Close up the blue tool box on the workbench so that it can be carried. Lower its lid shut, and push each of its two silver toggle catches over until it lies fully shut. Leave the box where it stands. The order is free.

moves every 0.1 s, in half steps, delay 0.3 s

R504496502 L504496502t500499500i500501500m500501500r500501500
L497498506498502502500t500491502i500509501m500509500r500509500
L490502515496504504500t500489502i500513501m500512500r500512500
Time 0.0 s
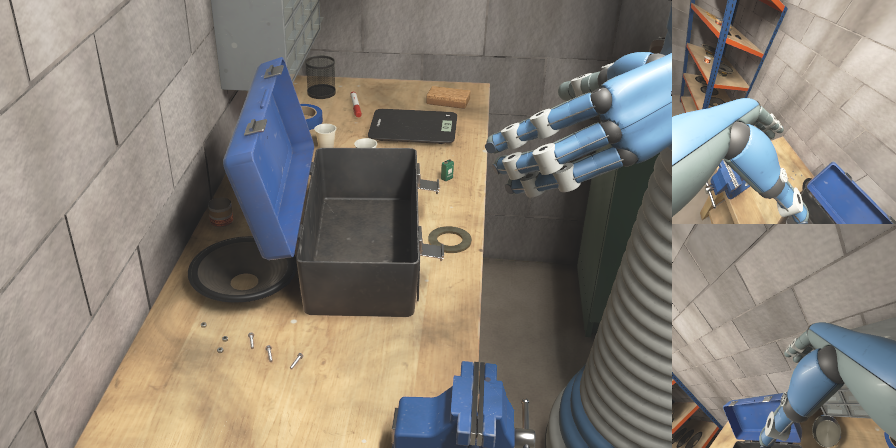C533 R508604688477548416403483517154t526483696i537667699m507668700r478668694e631505756 L565619496434548558563493577154t526517696i537333699m507332700r478331694e661490508

L473508529491506507500t500484501i500514501m500512500r500512500
L455516548485510511500t500488500i500512500m500512500r500512500
L435524566478514516500t500490499i500510500m500512500r500512500
L419530584474518517500t500496500i500504500m500505500r500505500
L410532595470520519500t500496500i500503500m500505500r500505500e387564539
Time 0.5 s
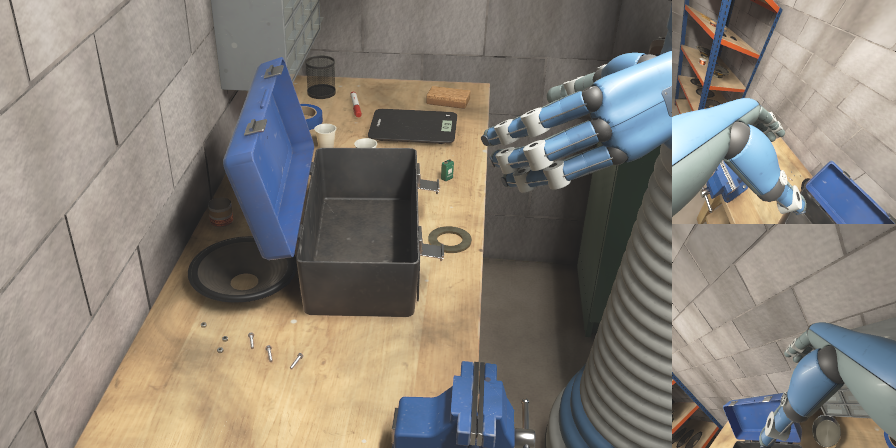C533 R508604688477548416403483517154t526483696i537667699m507668700r478668694e631505756 L562620498434549558565497576130t527502699i537348700m507345699r478344694e659492508

L407532601468520519500t500496500m500501500e386564555
L405532603466520519500t500490500i500505500m500503500e388564569
L405532605466518517500t500497500i500502500e393562580
L405530605466518517500t500502500i500499500e402560588
L403528605464518514500i500498500
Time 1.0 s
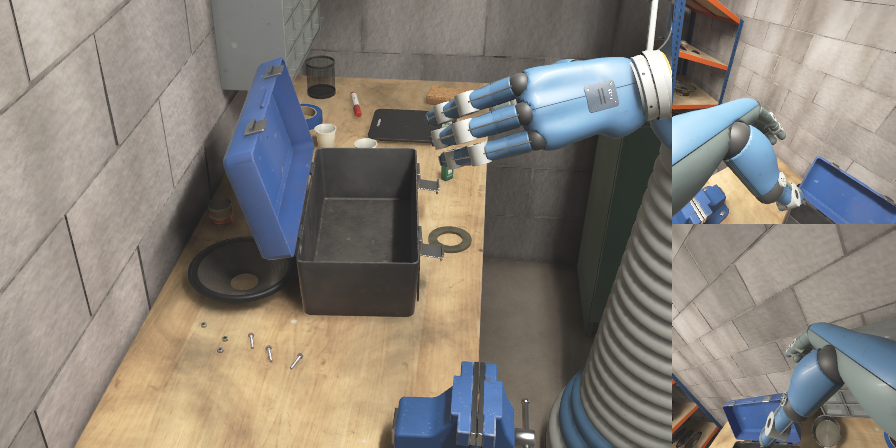C533 R508604688477548416403483517154t526483696i537667699m507668700r478668694e631505756 L544627515436552556573520565111t527493698i537356700m507355700r478355694e640501513

R504498500 L403526605465518512500
L403526607463516510500
L403524607463516508500
L403524607461514508500e445546623
L403520605461514506500e453546624
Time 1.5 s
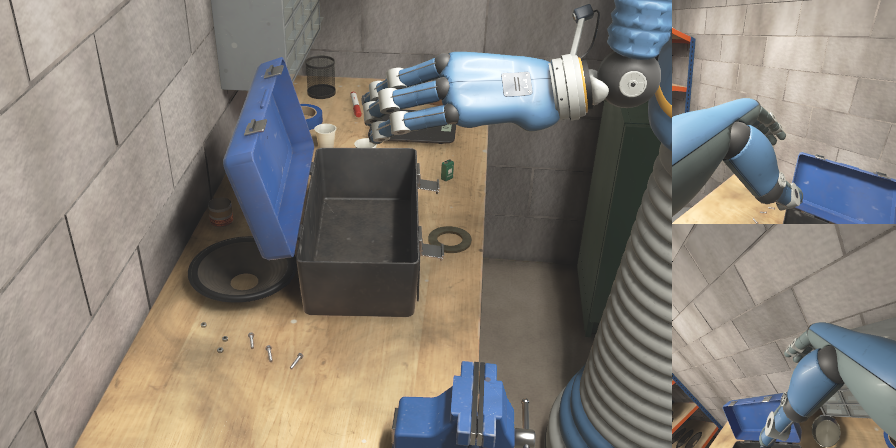C533 R508604688477548416403483517154t526483696i537667699m507668700r478668694e631505756 L521635539438560550578544544111t527493698i537357700m507356700r478356694e619514535

L403520607461514504500e459548624
L401516606462516502500e468548619
L401516606460516502500
L401514606460516500500
L403514607460514500500e481546570
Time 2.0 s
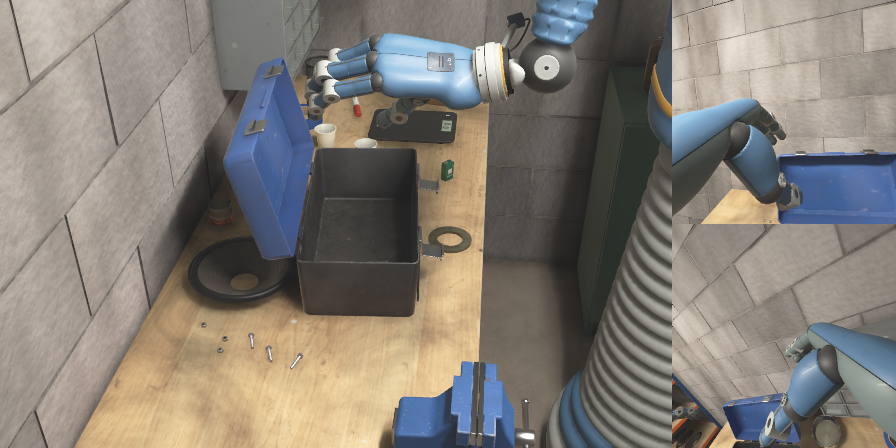C533 R508604688477548416403483517154t526483696i537667699m507668700r478668694e631505756 L502641558441570541580555523111t527493698i537357700m507356700r478356694e612520554

L403512607460514498500e482542538
L403512605460516496500e479548528
L408508595462516496500e479554530
L419504584466514497500e476556518
L437500568474510497500e477552506
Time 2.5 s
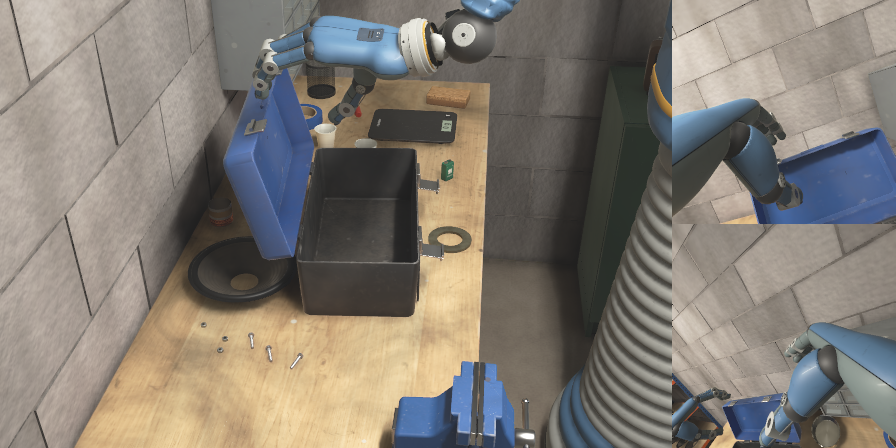C533 R508604688477548415403483517154t526483696i537667699m507668700r478668694e631505756 L481646580448581527583555496111t527493698i537357700m507356700r478356694e608527571

L455496548482508500500
L475494526
L491494509496502504500
hold
hold
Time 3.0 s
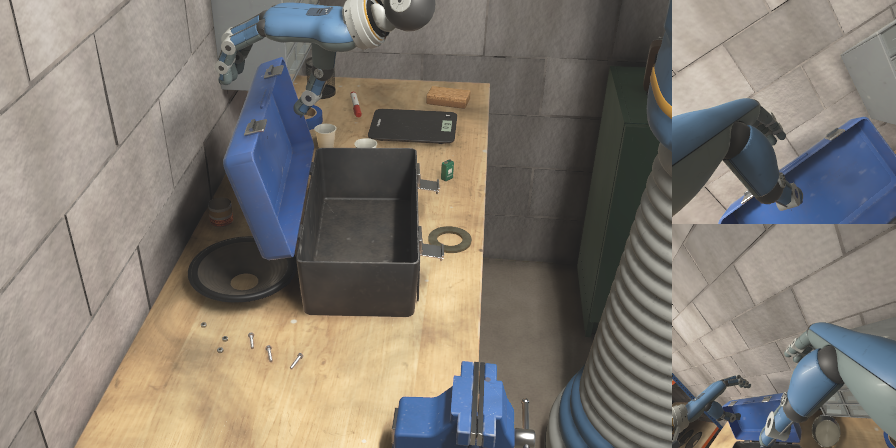C533 R508604688477548415403483517154t526483696i537667699m507668700r478668694e632505756 L466649596454588514585548476111t527493698i537357700m507356700r478356694e606534574

L502496496
hold
hold
hold
L504494496
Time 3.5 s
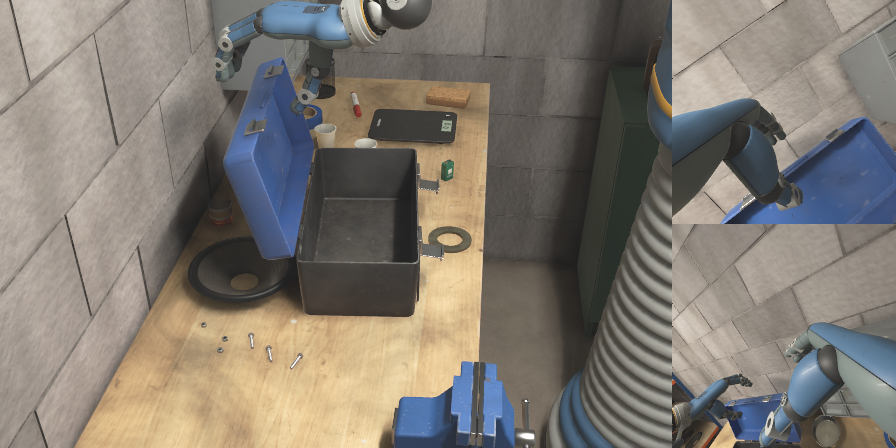C533 R508604688477548415403483517154t526483696i537667699m507668700r478668694e632505756 L465649596453587513584549476111t527493698i537357700m507356700r478356694e605534576

L507492495
hold
L506494497
hold
hold
L494504499t500494500i500505500m500506500r500506500
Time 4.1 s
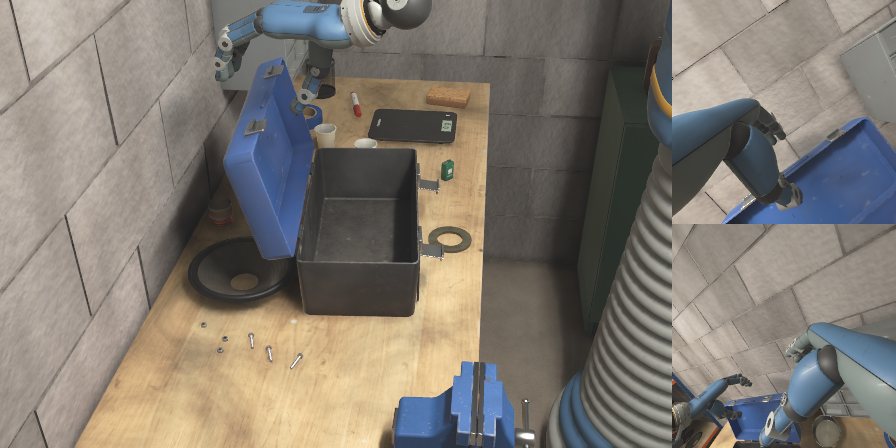C533 R508604688477548415403483517154t526483696i537667699m507668700r478668694e632505756 L465648596453587513584549476111t527493698i537357700m507356700r478356694e606534575

L484510500t500488500i500511500m500512500r500512500
L468526503500500498500t500488500i500511500m500512500r500512500
L456540501500500498500t499500500i500499500m499500500r500505500
L456556501498500496500t500493500i500504500m500502500r500505500
L464566500t500499500m500504500
L486568499498498498500t500496500i500504500m500505500
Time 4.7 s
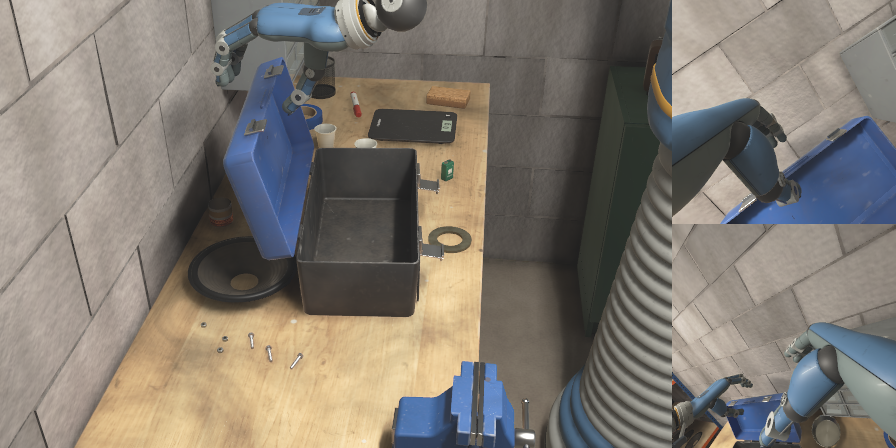C533 R508604688477548415403483517154t526483696i537667699m507668700r478668694e631505756 L463650596454588513584548476091t527483698i537366700m507367700r478366694e604537574

L512564499500498498500t500499500i500501500m500501500
L540544498t500486499i500508499m500503499
L564524499t500498500i500503500m500502500
L583502498500500504500t500494500i500505500m500504500
L595488498501498506500t500506500i500497500m500500501e517458534
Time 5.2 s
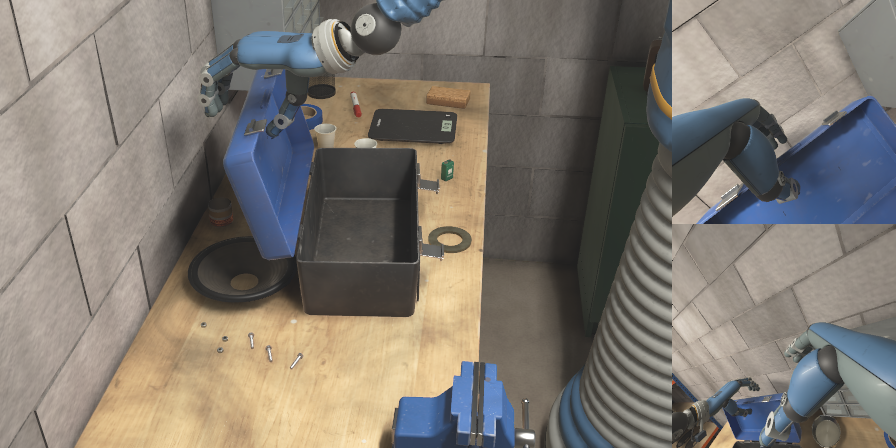C533 R508604688477548415403483517154t526483696i537667699m507668700r478668694e632505756 L456664596458590512586544476085t527480698i537369700m507370700r478371694e599551570

L611484499502496504500m500499500e521442512
L623486501502492502500i501502500e522434486
L631490501500492502500t500502500i501506500e521436474
L637496502502490502500e519444468
L637502502501490506500i500505500e512462463
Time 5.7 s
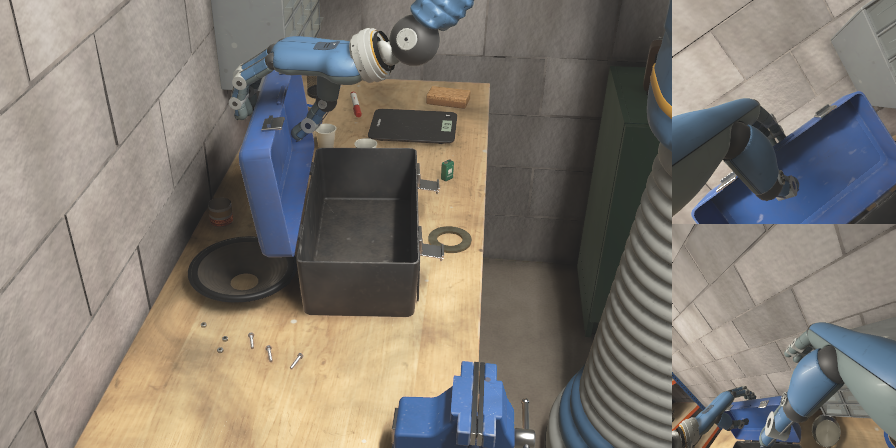C533 R508604688477548415403483517154t526483696i537667699m507668700r478668694e632505756 L471664595452587512584549478081t527477698i536367699m507372700r478371694e603541579

L636514504503490510500i500504500e501486466
L632534508505488515500e486524480
L626554509504488519500i500499500e468564475
L616576506504488521500e456600481
L603586498504488522500i500498500
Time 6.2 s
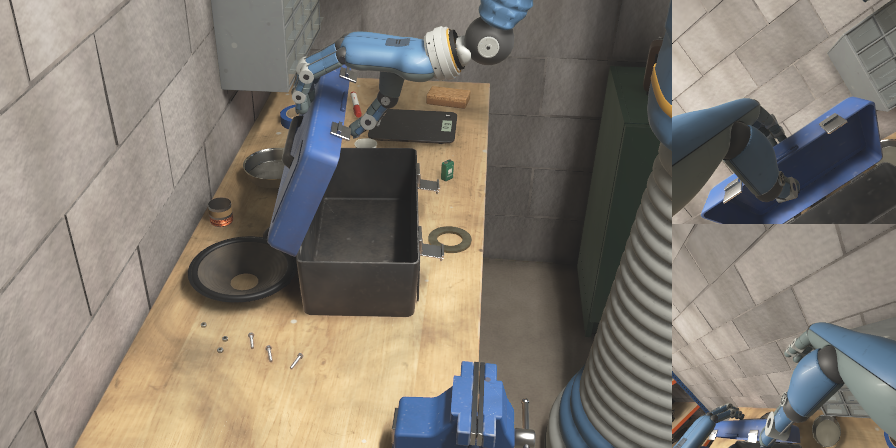C533 R508604688477548415403483517154t526483696i537667699m507668700r478668694e631505756 L501663595443582507581557487080t526478698i537374700m507371699r478371694e608529575

L591592495504492521500
L579592494504498519500t500498500
L565586497503500514500
L551576497503502512500t500497500
L540560498501500510500
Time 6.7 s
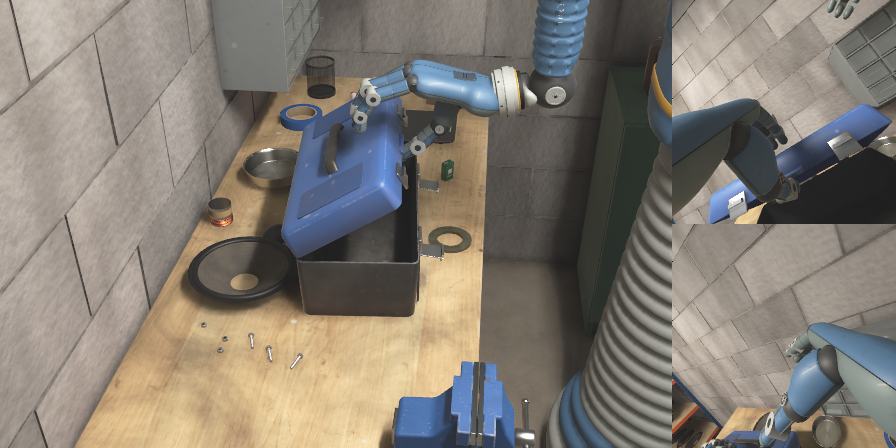C533 R508604688477548415403483517154t526483696i537667699m507668700r478668694e631505756 L520676595431572504572569495082t526480698i537372700m507371699r478371694e601547574

L536546498501500506500
L532532497500500504500t501496500
L532524497
L533518495
L531516495t500496500
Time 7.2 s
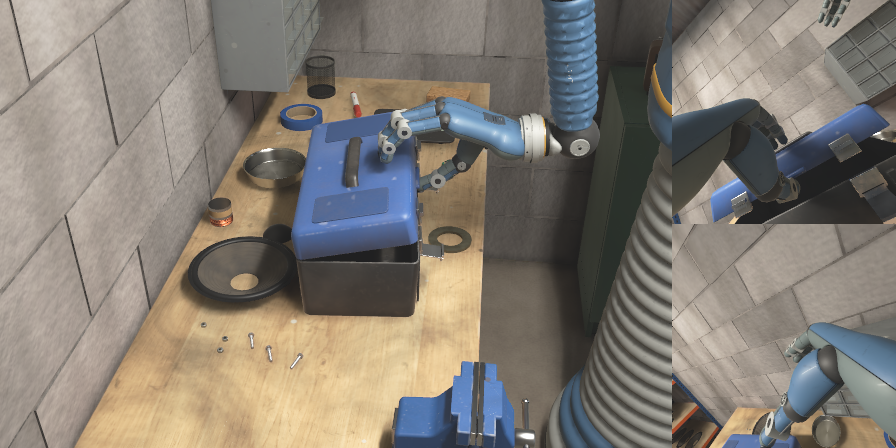C533 R508604688477548415403483517154t526483696i537667699m507668700r478668694e631505756 L530693595423564505564577496082t526480698i537372700m507371699r478371694e596573575

L524524496t500499500
L518532498t499501500
L510536497t499502500
L506538497
L504534496
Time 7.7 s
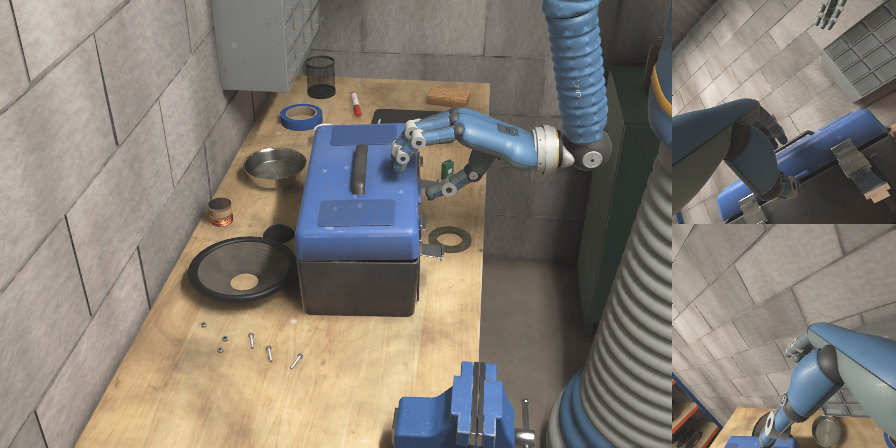C533 R508604688477548415403483517154t526483696i537667699m507668700r478668694e631505756 L536697594423564505564577496079t527477698i537372700m507371699r478371694e596578576

L504528498t500501500
L502520498m500501500
Li499502500
Lm500504500
Li499504501m500505501
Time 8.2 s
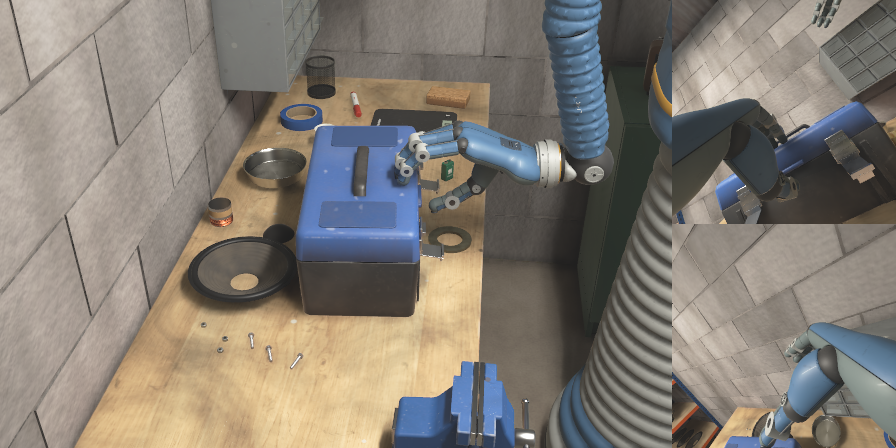C533 R509604688477548415403483517154t526483696i537667699m507668700r478668694e631505756 L537703594422563505563578496082t526478698i537370699m507369699r478371694e597585576

Li500505501m501506501
Lm501507500
L500506498t500510500i500495500m501496500r500490500
L502496498501500494500t500519500i500484500m501486500r500481500
L501490506502500500500t500525500i500477500m501474500r500475500
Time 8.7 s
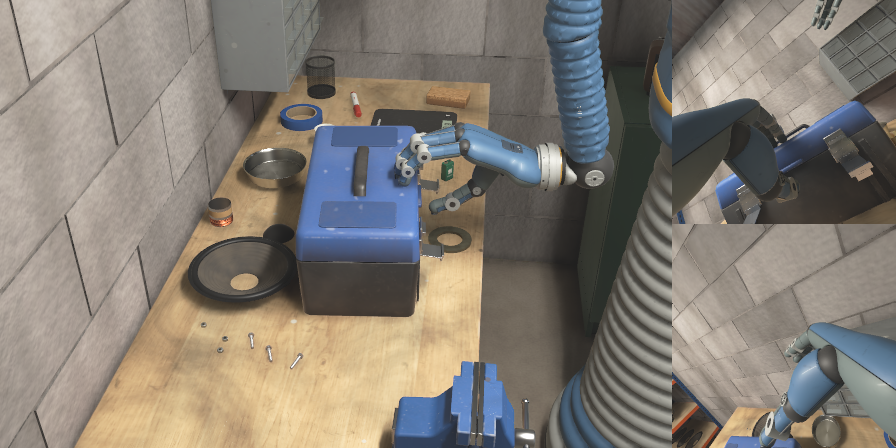C533 R508604688477548415403483517154t526483696i537667699m507668700r478668694e631505756 L537704594421562504561579496084t526479698i537369700m507368700r478371694e597587576

L500486516501500506500t501521501i500466497m501467499r500479499
L505492529501502512500t501517499i500478498m500476499r500483500e503528506
L506504537501500514500t500514497i500491498m499489499r500489500e504548496
L504514543501500514500t500509498i500501500m499499500r500491500e505558488
L503520547501500510500r500495500
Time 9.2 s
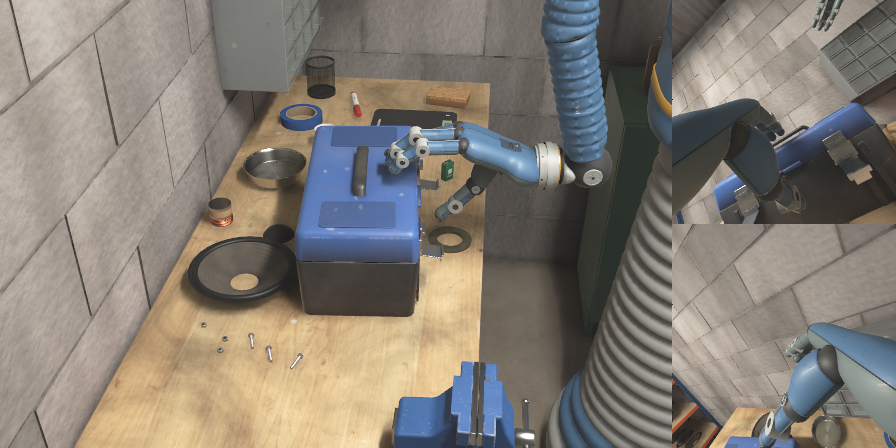C533 R508604688477548415403483517154t526483696i537667699m507668700r478668694e631505756 L537703596421561505561580496145t526507699i537335699m508337700r478343693e597586576

L505524549501500508500e510556505
L508528555501502508500e512560503
L510526561e512558503
L511520569502502504500e513550511
L509510571e510536503
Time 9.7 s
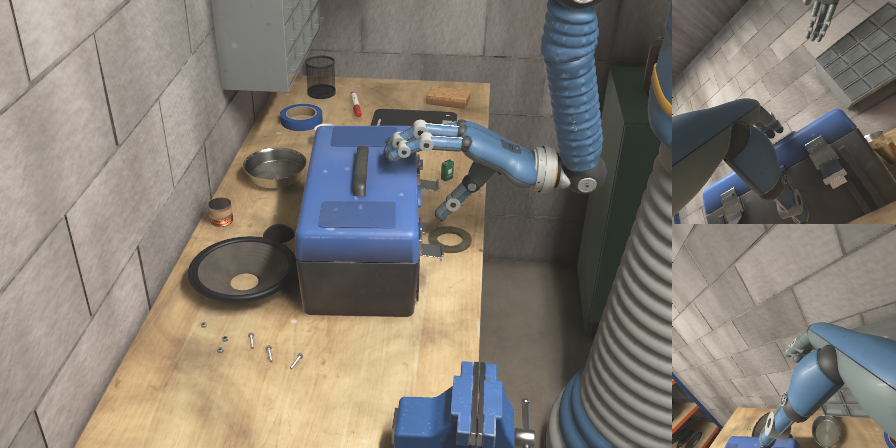C533 R508604688477548415403483517154t526483696i537667699m507668700r478668694e631505756 L537706606416554505554584496154t527518696i537333698m507332700r478331694e598596577

L507500567e506522501
L505486553502502498500
L508472535501502492500
L510456519501502488500
L509446507500502482500
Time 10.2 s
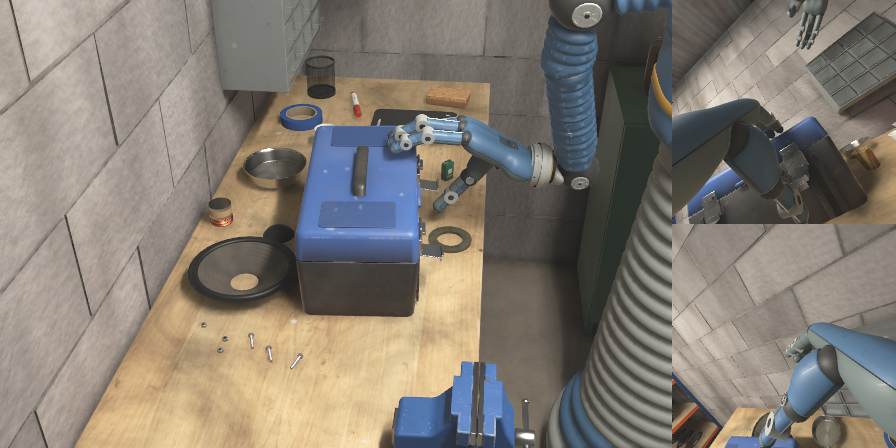C533 R508604688477548415403483517154t526483696i537667699m507668700r478668694e631505756 L538710620414552504552586496154t527518696i537333698m507332700r478331694e600606578

L500440500500502482500
L490436499500502480500
L480440500500500482500
L474446499500500484500t500497501
L472458499499500488500
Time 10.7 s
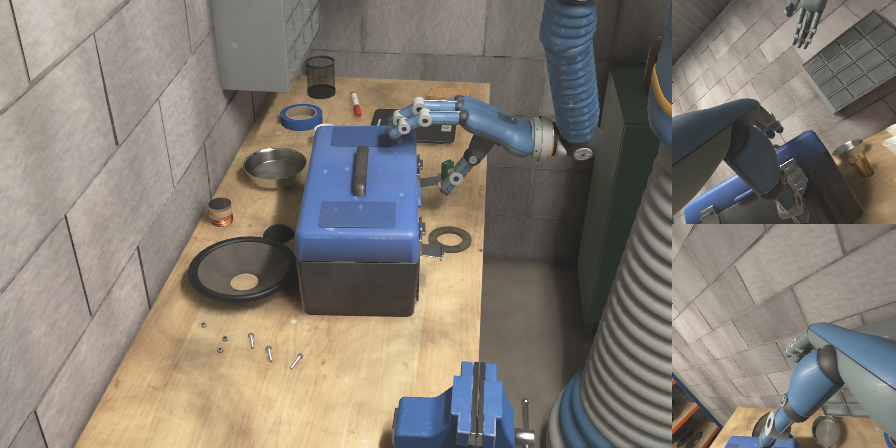C533 R508604688477548415403483517154t526483696i537667699m507668700r478668694e631505756 L539700624421562505561579496154t526520696i537333698m507332700r478331694e597590576

L472466499
L474474499500500496500t501497501
L476478500500500498500
L488486495
L507500487
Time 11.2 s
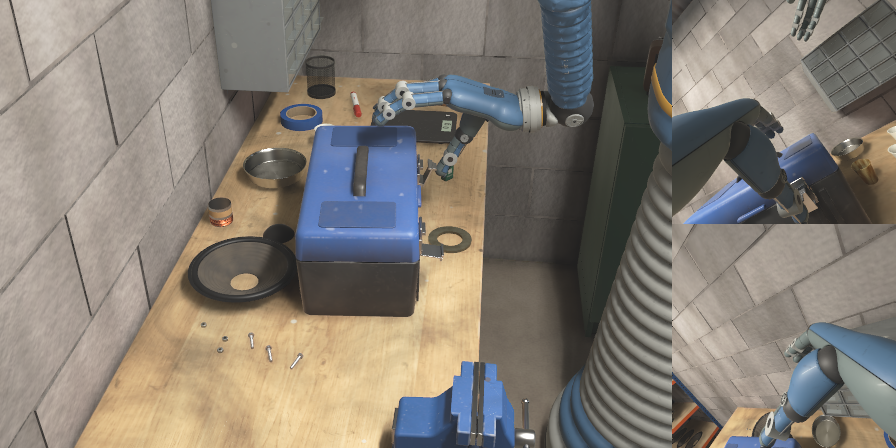C533 R508604688477548415403483517154t526483696i537667699m507668700r478668694e631505756 L534693624428569504569572495154t526517696i537333698m507332700r478331694e596575573

L523514468502500504500t500501499
L530524445501500508500t500502499
L528530422501500512500
L524534406501500514500
L517538391502500516500
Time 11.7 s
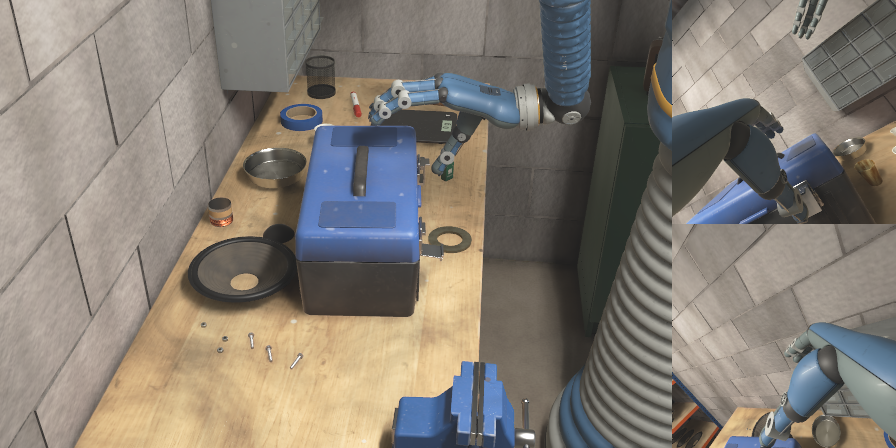C533 R508604688477548415403483517154t526483696i537667699m507668700r478668694e631505756 L534693622428569504569573495154t527516697i537333698m507332700r478331694e596574571

L510542380502500516500
L505546378502500516500
L500548381500500516500
L500548387501498514500
L499542391499498514500
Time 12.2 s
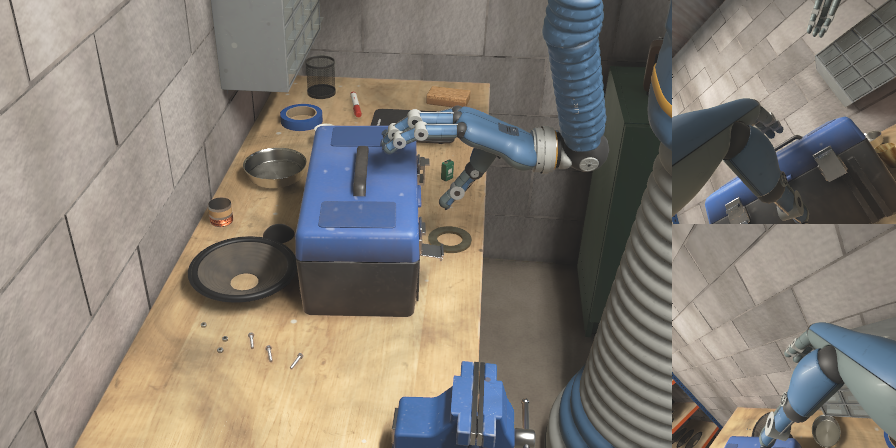C533 R508604688477548415403483517154t526483696i537667699m507668700r478668694e631505756 L537701599420559506559580496154t527518696i537333698m507332700r478331694e596589562

L498532397499498510500e514556445
L498520403499498506500
L497508413
L496498423
L498486441500498496500
